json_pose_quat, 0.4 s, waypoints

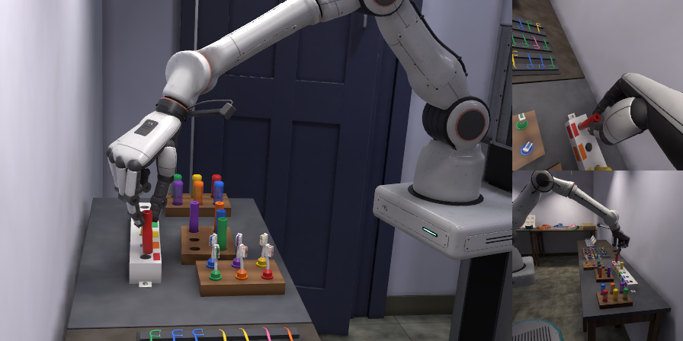R 768 -30 128, -1 0 -100, 92 39 -1, 3, tips 21 50 176, 23 85 178, 9 62 91, -14 59 81, -31 59 73. Base. Camera 1148 1167 588, -43 -86 -28, -90 44 6
{"arm": {"position": [0.768, -0.030, 0.128], "rotation": [0.004, -0.550, -0.835, 0.005], "gripper": 0.003, "thumb": [0.021, 0.050, 0.176], "index": [0.023, 0.085, 0.178], "middle": [0.009, 0.062, 0.091], "ring": [-0.014, 0.059, 0.081], "little": [-0.031, 0.059, 0.073]}, "base": [0.000, 0.000, 0.000]}

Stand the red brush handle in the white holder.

{"arm": {"position": [0.771, -0.029, 0.126], "rotation": [0.000, -0.551, -0.835, 0.000], "gripper": 0.001, "thumb": [0.023, 0.063, 0.172], "index": [0.025, 0.072, 0.174], "middle": [0.009, 0.063, 0.089], "ring": [-0.015, 0.061, 0.079], "little": [-0.030, 0.059, 0.073]}}
